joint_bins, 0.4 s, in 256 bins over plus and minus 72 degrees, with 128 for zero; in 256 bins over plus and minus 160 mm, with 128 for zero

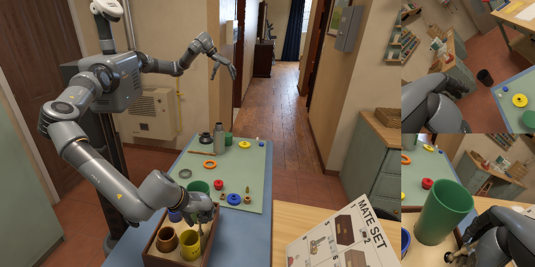R joints 17 86 -46 61 -34 51 98, 509 -547 125, -1 5 -100, 84 54 2, 26, tips 17 25 124, 25 67 125, 6 67 125, -13 40 65. L joints 42 60 -21 125 53 -96 51, 565 214 377, 0 0 -100, -100 0 0, 96, tips 17 13 122, 29 -106 123, 6 -107 125, -18 -107 121. Torso joints 802. Base. Camera 589 -1009 663, -12 88 -46, 99 11 -4

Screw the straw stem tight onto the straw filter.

135 122 126 117 125 143 114 39 128 133 128 128 124 128 128 124 128 128 128 129 128 128 128 129 128 128 128 255 128 128 128 128 128 128 128 128 128 128 128 128 128 128 128 128
